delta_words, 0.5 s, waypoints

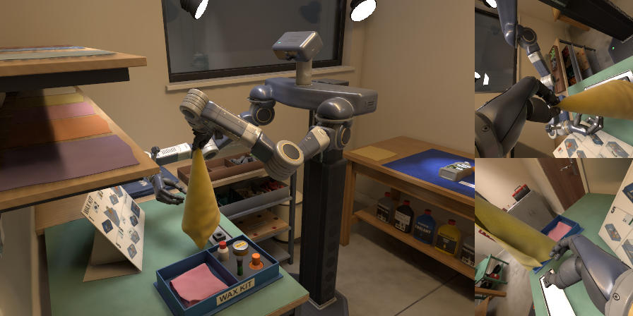R -228 583 1149, 90 42 -10, -18 16 -97, 32, tips 15 23 124, 23 70 125, 7 70 125, -10 40 66, -22 39 60. L -150 366 1090, -47 82 32, -57 0 -82, 0, tips 14 -39 125, 24 -49 125, 6 -49 125, -10 -43 56, -22 -42 51. Base. Camera 1576, -1 35 94, 100 3 0

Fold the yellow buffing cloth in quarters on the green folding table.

R right 0 tipaway 0 open 1t501500500i500500500m500500500r500500500l501500501 L near 1t503483494i497509496m499507496r500500500l500500500 B500500500
